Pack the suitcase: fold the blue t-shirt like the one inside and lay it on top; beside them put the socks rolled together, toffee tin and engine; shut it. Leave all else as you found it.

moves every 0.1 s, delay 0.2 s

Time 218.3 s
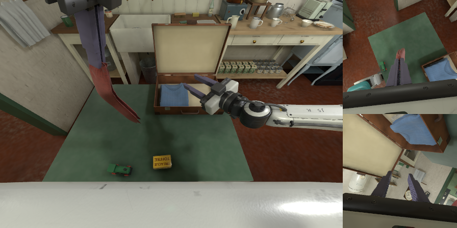C555 R516577348441517579432542440050e624542271 L457537313460591511527500596004e417473271 E500555

R467488477533482481500
R469493474533483481500e495512503
R470497472533483481500e496515501
R474502472532485482500e495513502
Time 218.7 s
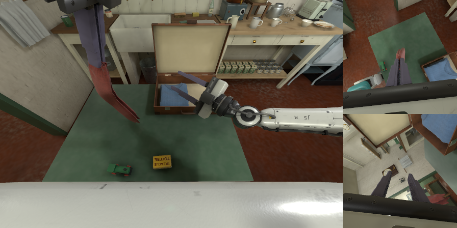C555 R500571337421500561471588462050e621547273 L457537313460591511527500596004e417473271 E500555

R476506472532486482500e495512502
R478510472532487482500e496512501
R481514474532488483500e495513501
R484516476531489484500e495511501
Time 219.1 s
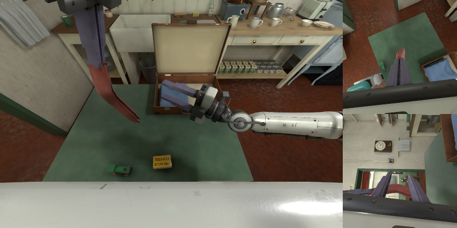C555 R490574326411498545499600501050e619552274 L457537313460591511527500596004e417473271 E500555

R486518478530490484500e495510501
R488519481530491485500e495510501
R490521484529491486500e495510501
R492521486527492486500
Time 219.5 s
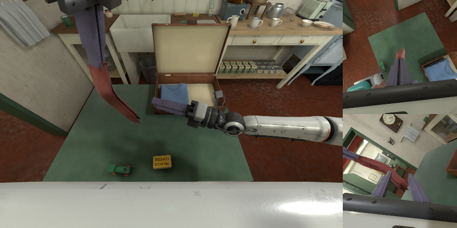C555 R484582317405503531519586548050e617558274 L457537313460591511527500596004e417473271 E500555

R494521489526494487500
R495520491525494488500
R496519493523495489500e496508500
R497518496521495490500e497510498
